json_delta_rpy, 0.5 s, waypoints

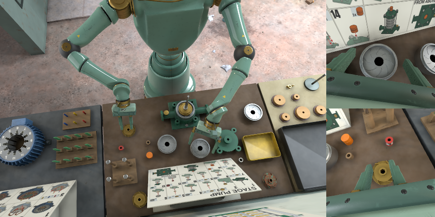R 579 -309 62, 71 -6 -70, -8 -100 1, 38. L 730 51 59, 61 -35 -71, -50 -87 0, 110. Base. Camera 896 -145 1078, -36 3 -93, 14 99 -2

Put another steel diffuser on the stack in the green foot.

{"right": {"position": {"x": -0.1, "y": 0.0, "z": 0.0}}, "left": {"position": {"x": -0.3, "y": -2.8, "z": -5.9}, "rotation": {"roll": 0.0, "pitch": -0.1, "yaw": 0.1}}, "base": {"forward": 0.0, "left": -0.1, "turn_left": 0.0}}
